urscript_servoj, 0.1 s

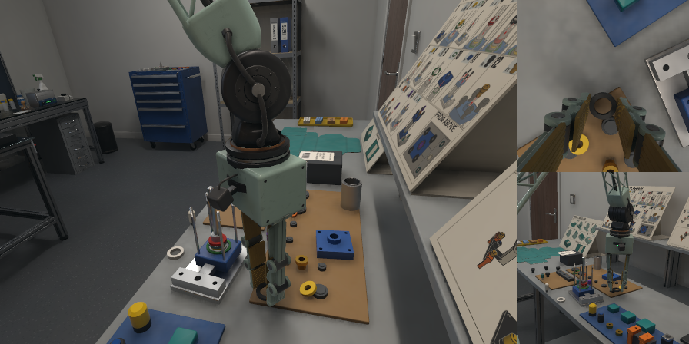R joints -2 40 113 0 26 -28, 735 19 856, 1 0 -100, -49 87 0, 37. Torso joints 99. Camera 707 -368 1248, 6 91 -42, 99 -9 -5
servoj([-0.0272, 0.6992, 1.9787, -0.0022, 0.4574, -0.4880])
rq_move(201)
set_torso([0.099])

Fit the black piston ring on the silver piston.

servoj([-0.0271, 0.6972, 1.9754, -0.0017, 0.4663, -0.4885])
rq_move(215)
